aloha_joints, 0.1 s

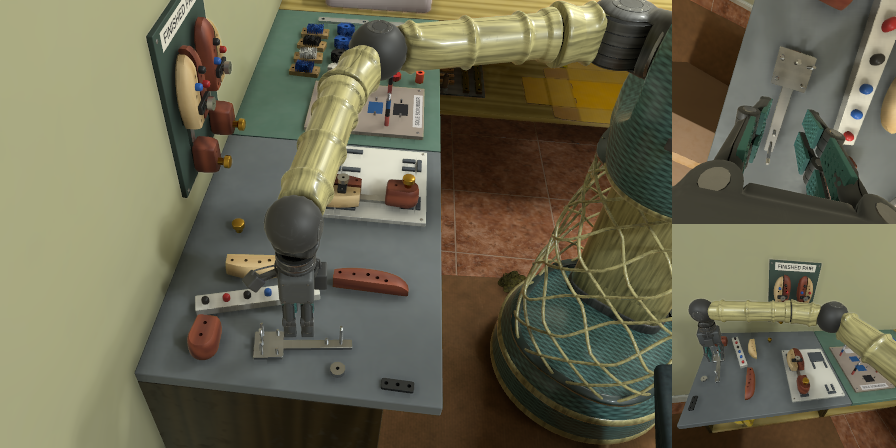R joints 91 42 86 71 -88 -87 76, 918 -353 88, -1 0 -100, -73 -68 0, 40. Torso joints 592. Base. Camera 1351 99 953, -53 -46 -71, -66 75 2
[1.589, 0.739, 1.497, 1.239, -1.540, -1.522, 1.323, 0.35, 0.592, 0.000, 0.000, 0.000]

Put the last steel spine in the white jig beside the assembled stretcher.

[1.576, 0.735, 1.482, 1.236, -1.547, -1.493, 1.318, 0.35, 0.592, 0.000, 0.000, 0.000]
